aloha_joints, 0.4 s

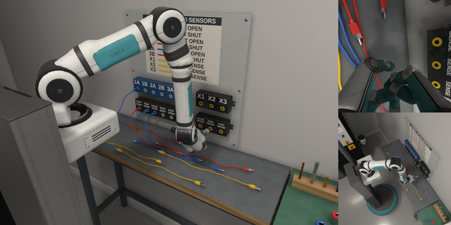R joints 35 62 114 -51 -45 75, 563 -180 956, 71 18 -68, 44 -87 23, 21, tips 0 -14 145, -14 4 120, 15 22 108, -8 12 147, 20 7 92. Torso joints 933. Base. Camera -322 -642 1646, 73 51 -46, 56 -83 -4
[0.605, 1.086, 1.994, -0.898, -0.779, 1.312, 0.13, 0.000, -0.014, 0.145, -0.014, 0.004, 0.120, 0.015, 0.022, 0.108, -0.008, 0.012, 0.147, 0.020, 0.007, 0.092, 0.933, 0.000, 0.000, 0.000]

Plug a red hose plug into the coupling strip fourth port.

[0.602, 1.074, 1.947, -1.269, -0.776, 1.411, 0.13, 0.000, -0.014, 0.145, -0.015, 0.005, 0.118, 0.016, 0.022, 0.108, -0.008, 0.011, 0.147, 0.020, 0.007, 0.093, 0.933, 0.000, 0.000, 0.000]
